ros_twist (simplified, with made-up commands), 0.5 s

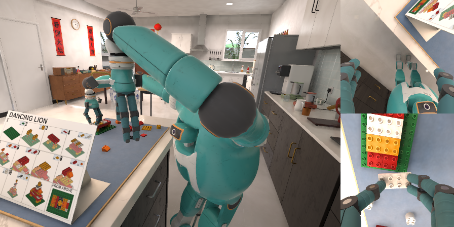R 467 -534 97, -1 -1 -100, -73 69 0, 37, tips 0 -29 146, 12 25 147, -12 25 147. L 415 147 322, 0 0 -100, 0 -100 0, 126, tips 0 75 145, 12 -74 147, -12 -74 147. Base. Camera 506 598 502, -43 -85 -31, -90 44 4

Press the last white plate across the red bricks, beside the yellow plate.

right_twist: {linear: {x: -0.014, y: -0.073, z: 0.008}, angular: {x: 0.00, y: -0.01, z: -0.35}}
right_gripper: {position: 0.022}
right_thumb: {thumb_x: 0.000, thumb_y: 0.000, thumb_z: 0.000}
right_index: {index_x: 0.000, index_y: 0.000, index_z: 0.000}
right_middle: {middle_x: 0.000, middle_y: 0.000, middle_z: 0.000}
left_twist: {linear: {x: 0.000, y: 0.000, z: 0.000}, angular: {x: 0.00, y: 0.00, z: 0.00}}
left_gripper: {position: 0.126}
left_thumb: {thumb_x: 0.000, thumb_y: 0.000, thumb_z: 0.000}
left_index: {index_x: 0.000, index_y: 0.000, index_z: 0.000}
left_middle: {middle_x: 0.000, middle_y: 0.000, middle_z: 0.000}
cmd_vel: {linear: {x: 0.000, y: 0.000}, angular: {z: 0.000}}
